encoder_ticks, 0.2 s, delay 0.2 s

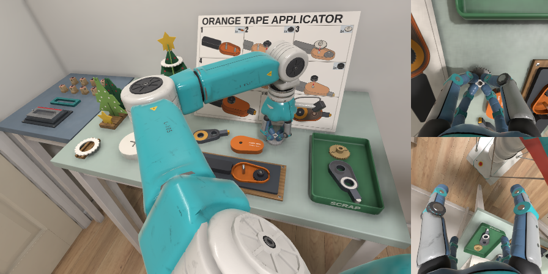R joints 108 21 -69 107 106 -90 19, 287 43 152, 0 0 -100, 0 100 0, 126, tips 0 -73 123, 72 0 123, 0 72 123, -72 0 123. L joints 56 73 -50 98 -95 91 -83, 472 400 20, 0 1 -100, -47 -88 -1, 11, tips 0 12 123, 12 0 122, 0 -12 122, -13 0 122. Torso joints 353. Camera 17 249 465, 55 49 -68, 57 -81 -12
3280,2290,1268,3266,3252,1024,2265,126,0,-73,123,72,0,123,0,72,123,-72,0,123,2690,2884,1483,3166,970,3081,1107,11,0,12,123,12,0,122,0,-12,122,-13,0,122,353

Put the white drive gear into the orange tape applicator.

3280,2291,1268,3267,3252,1024,2265,126,0,-73,123,72,0,123,0,72,123,-72,0,123,2704,2895,1492,3174,986,3100,1110,0,0,2,117,-2,0,114,0,4,114,1,0,114,354
